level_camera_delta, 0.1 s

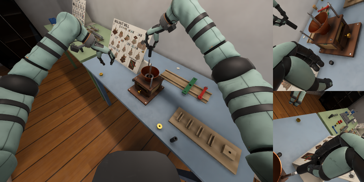R 77 253 483, 1 100 0, -87 1 50, 9, tips 13 29 104, 17 50 105, 3 51 105. L -161 313 427, 0 100 0, -98 0 -17, 27, tips 13 -20 105, 17 -59 106, 3 -59 105. Base. Head 0 43. Camera 514, 0 80 60, 100 0 0

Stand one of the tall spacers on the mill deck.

R500515502501500500491t500513495i500492497m500493497 L501500500500500500501t500499499 B500500500
